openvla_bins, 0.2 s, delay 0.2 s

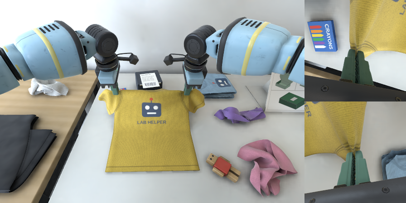R 135 -40 582, 0 61 79, -1 -79 61, 4. L -142 -42 581, 0 61 79, 0 79 -61, 3. Base. Head 0 43. Camera 1267, 0 -73 -68

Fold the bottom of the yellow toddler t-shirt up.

128 111 116 140 128 128 0 128 111 115 140 128 128 0 128 128 128 128 128
